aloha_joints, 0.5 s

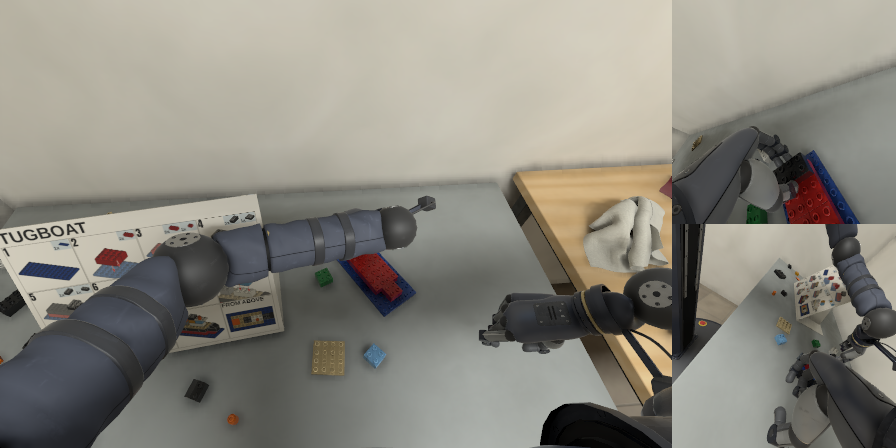R joints 37 104 -83 132 116 -28 -77, 245 -320 112, 0 0 -100, 27 96 0, 22, tips 17 21 106, 17 72 107, 6 43 74, -10 40 66, -21 39 59. L joints 61 -10 -93 68 25 -93 109, 526 -115 56, 3 -1 -100, -89 -45 -3, 26, tips 16 -27 124, 24 -67 125, 6 -67 125, -10 -43 56, -22 -41 51. Torso joints 721. Base. Camera 124 -10 665, 60 -8 -79, -13 -99 0
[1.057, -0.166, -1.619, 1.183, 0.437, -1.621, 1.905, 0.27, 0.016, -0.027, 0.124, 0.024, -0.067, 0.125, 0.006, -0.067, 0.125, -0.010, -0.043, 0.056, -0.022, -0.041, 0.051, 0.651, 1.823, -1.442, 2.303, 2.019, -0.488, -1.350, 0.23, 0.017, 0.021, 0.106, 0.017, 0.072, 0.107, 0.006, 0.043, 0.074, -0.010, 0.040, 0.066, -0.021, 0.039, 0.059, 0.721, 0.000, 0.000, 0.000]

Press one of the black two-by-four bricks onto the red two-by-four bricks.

[1.050, -0.169, -1.626, 1.174, 0.430, -1.620, 1.906, 0.11, 0.017, -0.055, 0.114, 0.022, -0.053, 0.121, 0.005, -0.052, 0.118, -0.010, -0.043, 0.056, -0.021, -0.041, 0.051, 0.652, 1.823, -1.442, 2.302, 2.019, -0.489, -1.350, 0.24, 0.017, 0.020, 0.106, 0.017, 0.072, 0.107, 0.006, 0.044, 0.074, -0.010, 0.040, 0.066, -0.021, 0.039, 0.059, 0.721, 0.000, 0.000, 0.000]
